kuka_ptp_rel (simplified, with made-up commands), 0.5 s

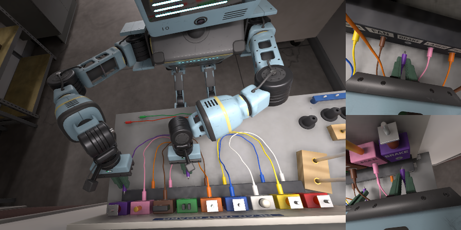R joints 146 49 -93 92 -96 80 -136, 652 -293 161, 49 1 -87, 0 -100 -1, 12. L joints 140 -4 -102 74 -101 77 -100, 612 -84 55, 49 2 -87, 0 -100 -2, 12. Torso joints 275. Base. Camera 676 -50 734, -41 -10 -91, 5 99 -14

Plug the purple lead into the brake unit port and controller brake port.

R: PTP_REL {A1 -0.56, A2 -1.32, A3 0.05, A4 -2.54, A5 -0.08, A6 -0.48, A7 -1.19}
R: GRIP(0.0)
L: PTP_REL {A1 -1.40, A2 -0.58, A3 -0.51, A4 -3.21, A5 -0.67, A6 -1.76, A7 -2.55}
L: GRIP(0.0)
